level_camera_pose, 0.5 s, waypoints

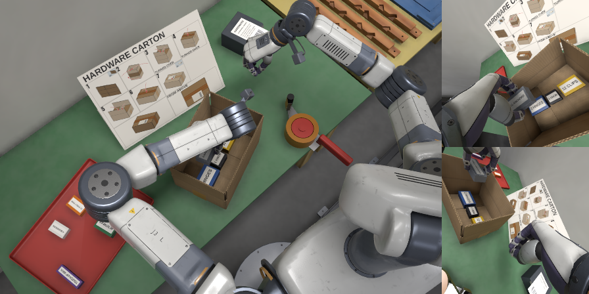R 102 992 649, 4 100 0, -99 4 -11, 0, tips 15 42 123, 22 51 126, 4 50 125, -13 51 122, -28 53 110. L -42 1003 407, 7 98 -19, 90 -14 -41, 35, tips 15 -20 124, 23 -71 125, 7 -70 125, -10 -42 56, -22 -42 51. Base. Camera 2030, 0 93 38, 100 0 0
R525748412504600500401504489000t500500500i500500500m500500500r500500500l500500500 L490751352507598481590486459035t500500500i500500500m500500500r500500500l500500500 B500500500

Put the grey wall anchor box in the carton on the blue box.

Rt501503499i500497499r500501500 L487775347507598481590486459021t501483496i499509498m500510497r500501500
